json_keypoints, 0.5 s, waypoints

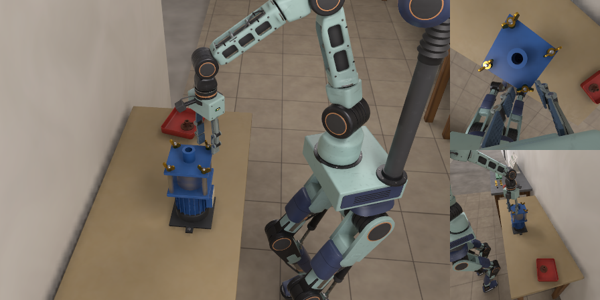R 424 -103 272, -1 0 -100, 48 -88 0, 53. Base. Camera 649 969 1212, -19 -72 -66, -97 25 0
{"arm": {"points": [424.7, -102.3, 391.6, 406.6, -70.7, 271.6, 441.6, -134.5, 271.6]}, "base": [0.0, 0.0, 0.000]}

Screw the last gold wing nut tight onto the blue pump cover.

{"arm": {"points": [423.9, -101.7, 391.0, 386.9, -101.2, 271.2, 459.6, -103.7, 270.8]}, "base": [-0.1, 0.2, 0.000]}
